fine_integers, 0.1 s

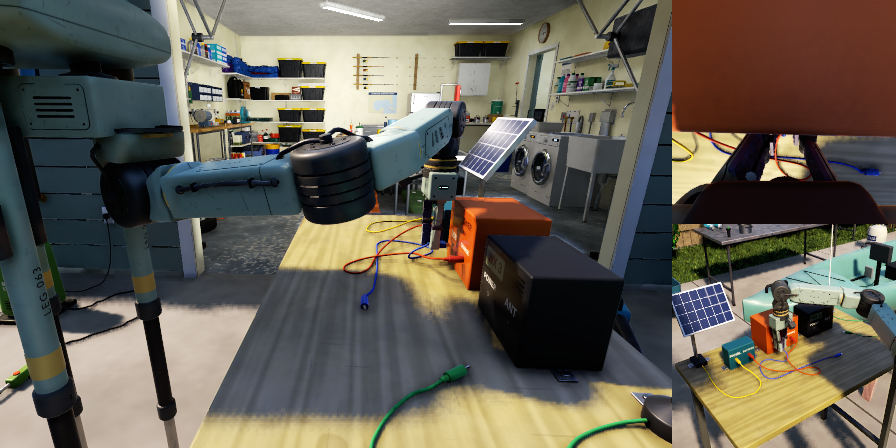R 749 148 857, 0 1 -100, 2 -100 -1, 17. Base. Camera 575 -605 1118, -4 95 -29, 100 5 1
74874,14768,85705,-31354,-268,37,1657,0,0,0

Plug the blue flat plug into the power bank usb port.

75501,14679,85705,-31310,-358,-27,860,15,0,-2
